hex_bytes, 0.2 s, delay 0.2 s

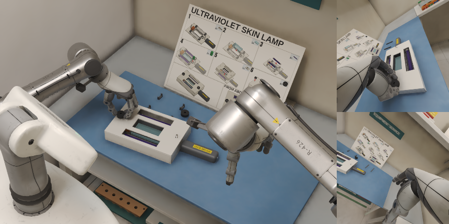R 184 947 821, 0 100 0, 60 0 80, 104, tips 9 -10 133, 25 112 135, 7 113 135, -11 113 131. L -125 1242 1272, -1 100 1, -100 -1 5, 19, tips 16 -33 134, 26 -69 136, 7 -67 135, -11 -44 64. Base. Camera 1315, 1 70 72, 100 -2 0

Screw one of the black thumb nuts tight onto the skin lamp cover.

80080080080080080000080080080080080080080080080080080080080080080080C7FE86FCB58008008008047EF7FC7FD7F17FD800800800800800800
